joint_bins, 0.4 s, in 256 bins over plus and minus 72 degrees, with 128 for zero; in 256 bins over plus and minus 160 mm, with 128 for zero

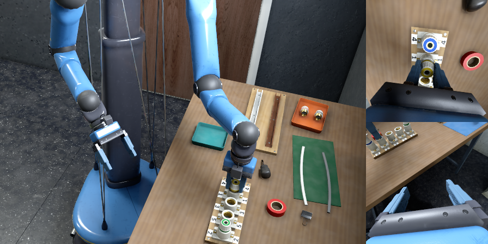R joints -5 -38 130 19 -45 153, 362 -142 880, 71 28 -65, 40 -92 3, 94. L joints -4 24 82 0 -106 -37, 575 181 870, 0 0 -100, 66 75 0, 33. Torso joints 696. Base. Camera 1441 -435 1959, -70 33 -63, 37 93 8

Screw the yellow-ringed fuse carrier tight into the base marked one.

128 128 128 128 128 128 255 128 129 127 128 128 43 0 128 128 128 128
